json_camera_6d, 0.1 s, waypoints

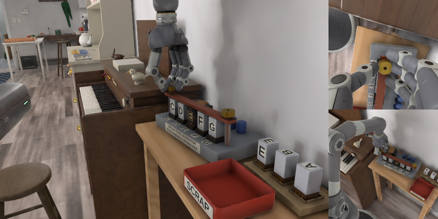R 14 -80 846, 4 95 32, 85 -20 49, 23, tips 0 -21 175, 30 14 176, 0 26 179, -30 15 176. Camera 1130, -4 -95 -32
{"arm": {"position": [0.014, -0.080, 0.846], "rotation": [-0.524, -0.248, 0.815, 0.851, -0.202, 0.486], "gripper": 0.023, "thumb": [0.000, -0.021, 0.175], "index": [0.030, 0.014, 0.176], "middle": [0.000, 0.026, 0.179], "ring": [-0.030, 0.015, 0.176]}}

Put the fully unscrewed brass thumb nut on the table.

{"arm": {"position": [0.016, -0.079, 0.845], "rotation": [-0.919, -0.088, 0.384, 0.392, -0.305, 0.868], "gripper": 0.009, "thumb": [0.000, -0.012, 0.172], "index": [0.030, 0.014, 0.176], "middle": [0.000, 0.012, 0.175], "ring": [-0.030, 0.015, 0.176]}}
